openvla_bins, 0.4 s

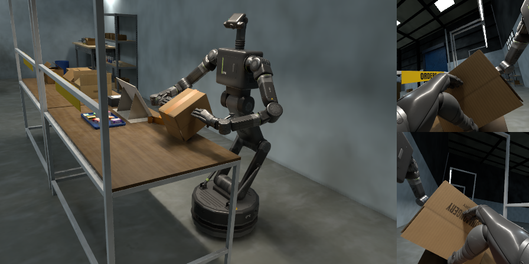R -153 -158 2119, 69 66 -28, 10 -47 -88, 96, tips 15 -12 123, 22 106 124, 4 103 126, -13 107 122, -28 103 103. L 21 -81 1921, -36 20 91, 61 79 7, 96, tips 15 12 123, 20 -101 125, 4 -102 125, -13 -106 122, -28 -104 102. Base. Camera 1491, 5 -94 -32

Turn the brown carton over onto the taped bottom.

136 116 129 162 149 86 254 128 128 128 127 128 128 128 131 127 128 128 128 128 128 128 133 116 128 166 144 88 255 128 128 128 129 125 127 128 125 127 128 128 128 128 128 128 128 128 128
